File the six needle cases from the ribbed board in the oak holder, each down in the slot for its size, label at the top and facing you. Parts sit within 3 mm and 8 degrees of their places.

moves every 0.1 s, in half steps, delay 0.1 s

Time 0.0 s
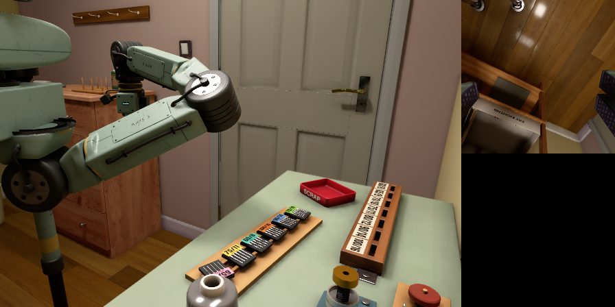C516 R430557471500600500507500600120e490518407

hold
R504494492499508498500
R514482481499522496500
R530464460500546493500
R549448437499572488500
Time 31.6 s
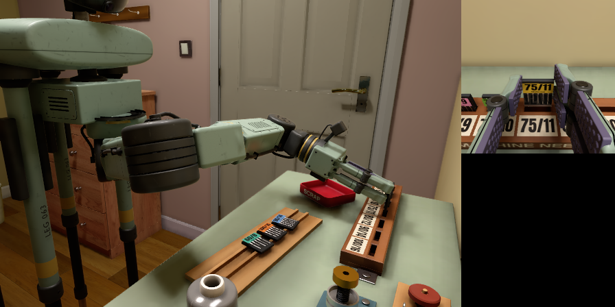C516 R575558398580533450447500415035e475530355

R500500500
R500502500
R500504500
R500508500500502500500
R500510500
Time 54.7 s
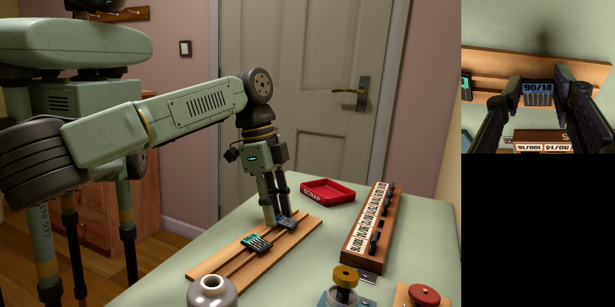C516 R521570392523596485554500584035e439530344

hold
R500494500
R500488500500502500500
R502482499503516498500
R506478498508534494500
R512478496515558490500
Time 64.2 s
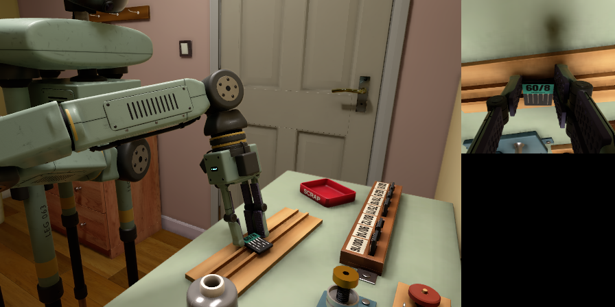C516 R506570374522595476575500567035e416530346

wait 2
R500494500
R501488502500504500500
R509482506504518495500
R518476512508536490500
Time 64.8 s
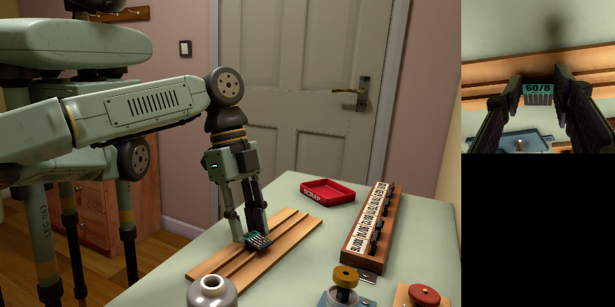C516 R506568375521594475576500564035e416529346

R534474525513560484500
R551476538520580479500
R563480549520588476500e588466507
R575482560522594475500e609478507
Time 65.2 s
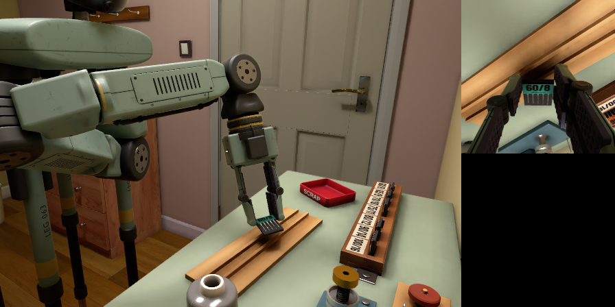C516 R515563381521595475597484520035e424520348

R588484568523596474500e624482514
R592484570521592474500e627492522
R597486574521592474500e628492533
R601488576520592472500e626496542
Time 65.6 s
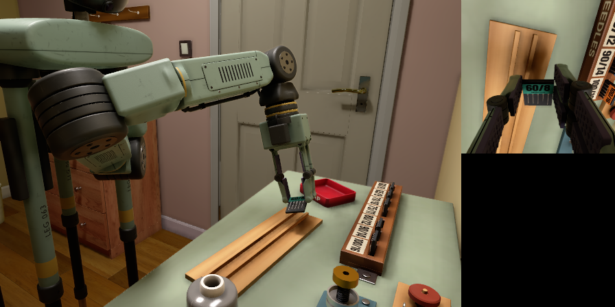C516 R534559396521595475581469450035e450516351

R596490572517582469500e608502544
R592492566514576461500e587500545
R587494559510570452500e576510540
R582496555509562445500e563508539
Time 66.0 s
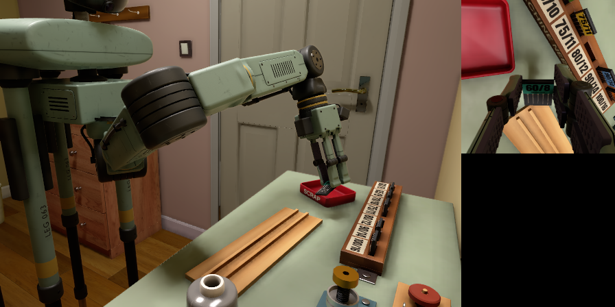C516 R555557411528592472527464411035e475515362

R580498552511558442500e552502540
R579496548513556438500e559524537
R574496544516552435500e560534534
R573500539518548434500e552526537
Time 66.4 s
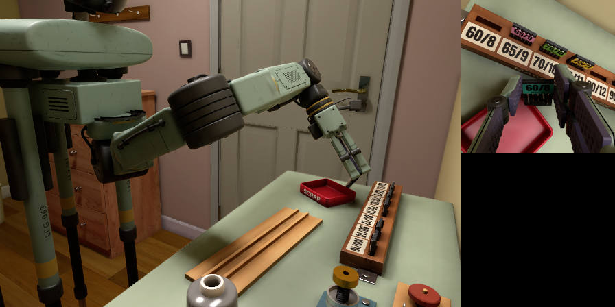C516 R573557423551577461472472408035e489518371

R571502536512534436500
R569504530502518440500
R564506522491506445500
R554508511485498457500
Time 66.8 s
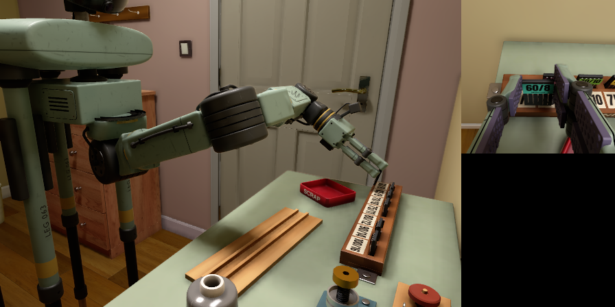C516 R588557430571551452445498416035e500522379

R537506504485496471500
R522506500490498485500
R508504497495498493500
hold
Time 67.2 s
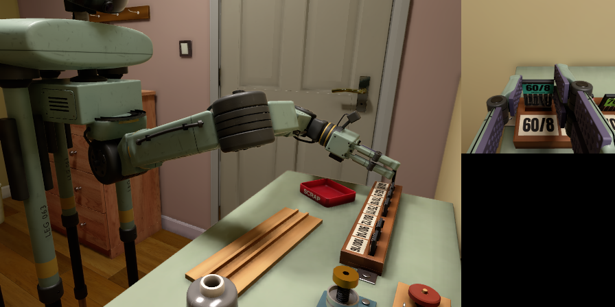C516 R595558432580533450447500415035e504524384

hold
R500500500
hold
R500504500
R500508500
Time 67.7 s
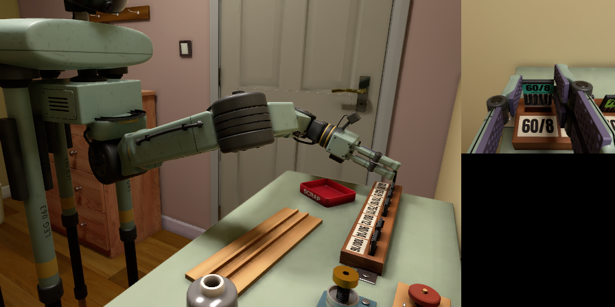C516 R595559431580532450447500415035e504524383

R500510500
R500512500
R500512500
R500512500
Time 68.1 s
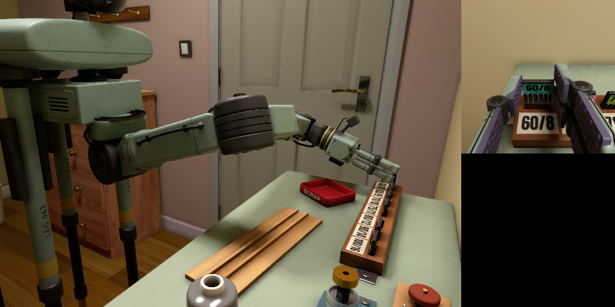C516 R595561431580532450447500415035e504525383

R500510500
R500510500
R500510500
R500510500
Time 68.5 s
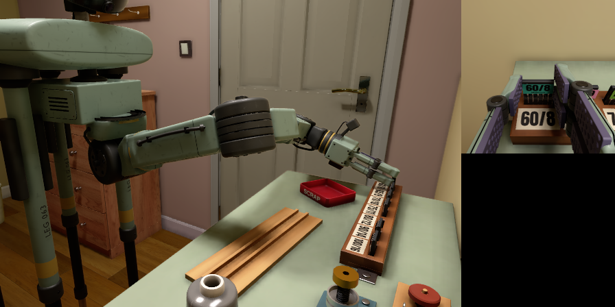C516 R595563431580532450447500415035e505526383

R500510500
R500510500
hold
hold
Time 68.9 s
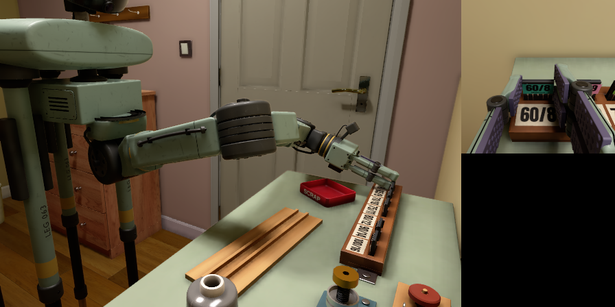C516 R595565431580532450447500415035e505527383

hold
R500500500500500500510
R500500500500500500503
R498500501
R493496505
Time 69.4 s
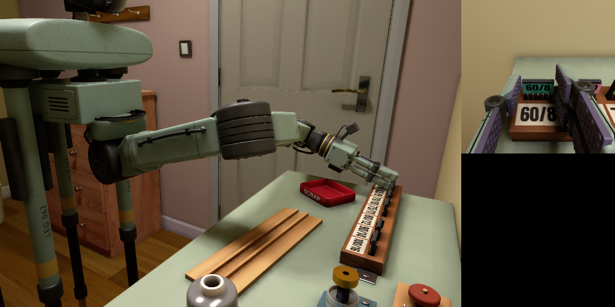C516 R595565431580532450447500415038e505528383

R484490509
R476482511
R466468507502500503500
R453450496505502511500
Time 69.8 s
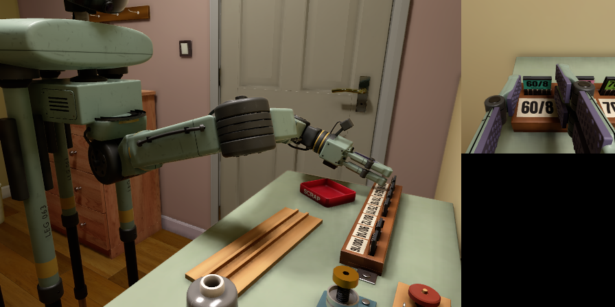C516 R591562433580533450447500415038e505526383

R440438476510502518540
R428432455513500523540
R422430440517500527540
R422432432518500529540
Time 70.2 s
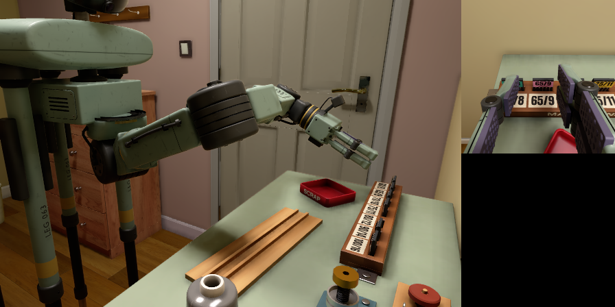C516 R577549427575547453447500415047e495520375

R430438437518500529540
R445444448515500526540
R467456467512502521540
R483468483510502515540
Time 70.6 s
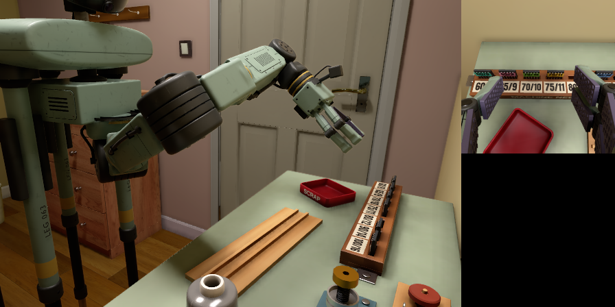C516 R565537416565564460447500415077e480517364

R494484492506500508534
R498494497
hold
hold
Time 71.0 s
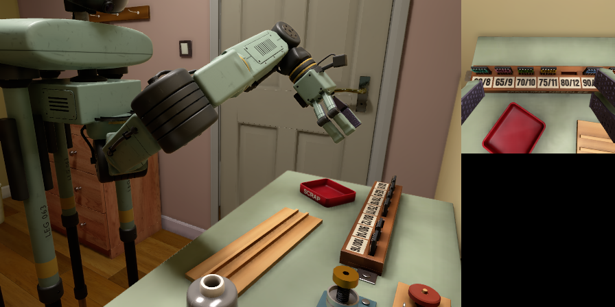C516 R562533413560571463447500415116e479516363

hold
hold
hold
hold
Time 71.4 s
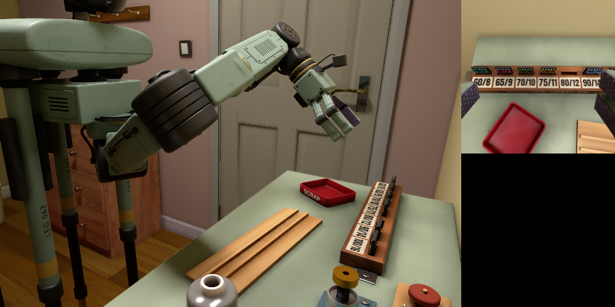C516 R562533413560571463447500415120e479516363

hold
hold
hold
hold
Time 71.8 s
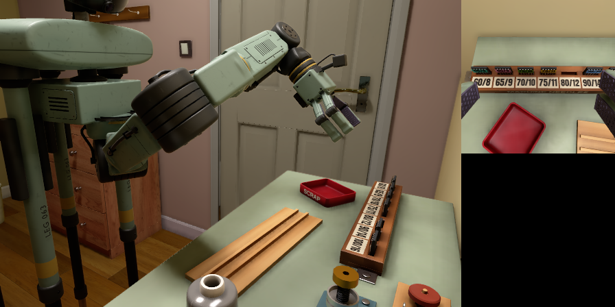C516 R562533413560571463447500415120e479516363

done
